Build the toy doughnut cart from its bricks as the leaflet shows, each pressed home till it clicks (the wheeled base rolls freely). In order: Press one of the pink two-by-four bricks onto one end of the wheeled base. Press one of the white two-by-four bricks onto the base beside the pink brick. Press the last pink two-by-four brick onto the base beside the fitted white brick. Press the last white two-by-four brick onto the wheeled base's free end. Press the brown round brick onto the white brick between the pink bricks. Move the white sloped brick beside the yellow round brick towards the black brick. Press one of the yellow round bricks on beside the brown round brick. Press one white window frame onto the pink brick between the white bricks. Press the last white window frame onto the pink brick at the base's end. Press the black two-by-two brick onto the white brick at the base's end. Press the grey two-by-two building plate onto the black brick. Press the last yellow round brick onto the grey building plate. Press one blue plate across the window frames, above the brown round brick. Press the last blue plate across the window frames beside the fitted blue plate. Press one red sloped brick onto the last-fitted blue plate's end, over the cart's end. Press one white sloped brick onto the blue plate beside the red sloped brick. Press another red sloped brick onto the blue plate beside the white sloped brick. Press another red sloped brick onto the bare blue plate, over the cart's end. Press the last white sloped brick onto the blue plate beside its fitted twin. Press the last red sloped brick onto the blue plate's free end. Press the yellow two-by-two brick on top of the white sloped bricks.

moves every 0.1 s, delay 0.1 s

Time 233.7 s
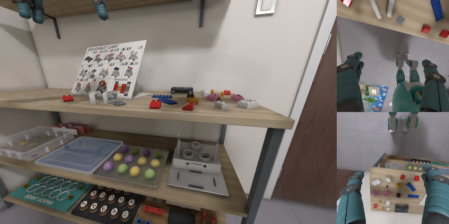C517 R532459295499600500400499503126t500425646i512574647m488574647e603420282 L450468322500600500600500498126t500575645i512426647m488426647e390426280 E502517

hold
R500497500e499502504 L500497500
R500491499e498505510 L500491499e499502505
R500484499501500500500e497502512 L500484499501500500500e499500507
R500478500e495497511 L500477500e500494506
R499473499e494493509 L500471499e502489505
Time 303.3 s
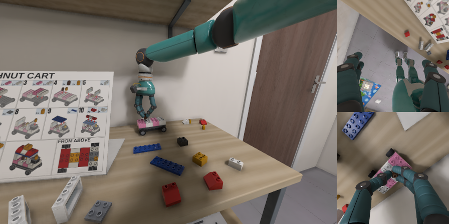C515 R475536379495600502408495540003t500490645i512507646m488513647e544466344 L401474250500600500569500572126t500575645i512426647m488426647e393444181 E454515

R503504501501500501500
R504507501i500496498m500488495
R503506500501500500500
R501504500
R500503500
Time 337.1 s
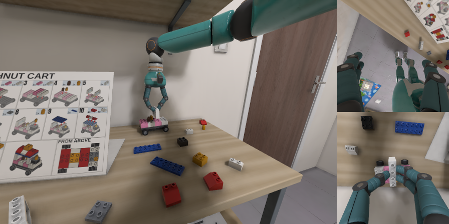C515 R488527377497600498408496462010t500486644i512513646m488512646e556461344 L401474250500600500569500572126t500575645i512426647m488426647e393444181 E454515

R501513524501500500500
R500509511
R500503503
hold
hold
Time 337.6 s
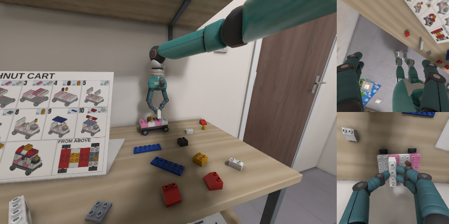C515 R488531386496600498408496462010t500486644i512513646m488512646e550465344 L401474250500600500569500572126t500575645i512426647m488426647e393444181 E454515

R501504500
R502507500501499501500
R502506500
R501504500500500501500
R500503500
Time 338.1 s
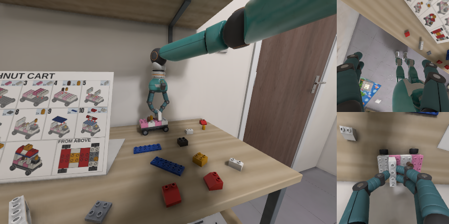C515 R489533386495600499408496461010t500486644i512513646m488512646e552466344 L401474250500600500569500572126t500575645i512426647m488426647e393444181 E454515

R500502500t500520491i500484493
R500501500
hold
hold
Rt500510496i500492497m500491497
Rt500500499i500499500m500499500
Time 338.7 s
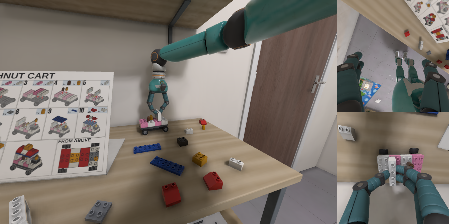C515 R489534386495600499408495461010t500486645i512513646m488512646e552466344 L401474250500600500569500572126t500575645i512426647m488426647e393444181 E454515

Rt500499500i500501500m500501500
Rt500498500i500503500m500503500
Rt500497500i500504500m500504500
Rt500497500i500504500m500504500
Rm500504500
